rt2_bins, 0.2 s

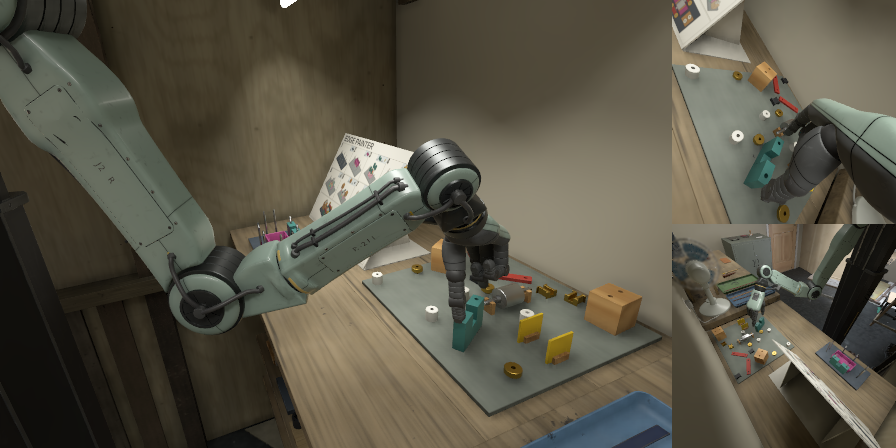R 633 25 923, 8 -8 -99, 68 73 0, 65, tips 19 -1 149, 20 114 151, 8 53 90, -13 48 80. Base. Camera 383 -501 1277, 6 93 -37, 99 -9 -7

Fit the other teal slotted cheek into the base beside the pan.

0 128 128 128 128 128 128 95 128 127 128 128 129 128 128 128 128 128 128 128 128 128 128
